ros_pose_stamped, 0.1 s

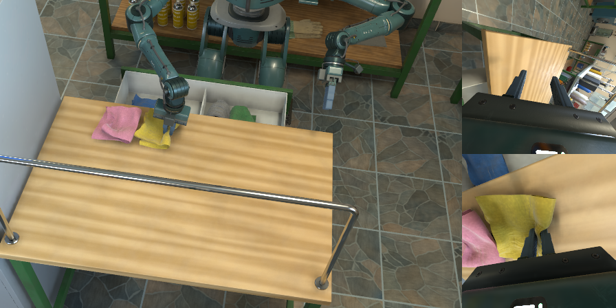R 581 -207 814, 0 -14 -99, 4 99 -14, 10. L 509 300 957, 76 -1 -65, 65 -1 76, 49. Base. Camera 1728 38 2210, -61 -1 -79, -11 99 7
right_pose: {position: {x: 0.5808, y: -0.2069, z: 0.8144}, orientation: {x: -0.022, y: -0.997, z: 0.071, w: 0.000}}
right_gripper: {position: 0.0104}
left_pose: {position: {x: 0.5085, y: 0.3001, z: 0.9570}, orientation: {x: 0.647, y: 0.638, z: 0.293, w: 0.298}}
left_gripper: {position: 0.0494}
base: {forward: 0.0000, left: 0.0000, turn_left: 0.000}

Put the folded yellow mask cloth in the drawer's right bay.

right_pose: {position: {x: 0.5808, y: -0.2079, z: 0.8145}, orientation: {x: -0.023, y: -0.997, z: 0.072, w: 0.002}}
right_gripper: {position: 0.0056}
left_pose: {position: {x: 0.5089, y: 0.2999, z: 0.9569}, orientation: {x: 0.647, y: 0.638, z: 0.293, w: 0.298}}
base: {forward: -0.0001, left: 0.0000, turn_left: 0.000}
